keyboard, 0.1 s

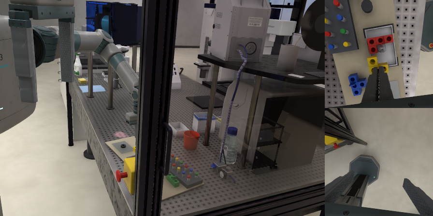R -197 151 505, 0 100 0, -14 0 -99, 128. L -70 645 1246, 1 100 1, -84 1 -55, 3. Base. Camera 1597, 2 34 94, 100 -7 0

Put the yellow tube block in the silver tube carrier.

L> x3
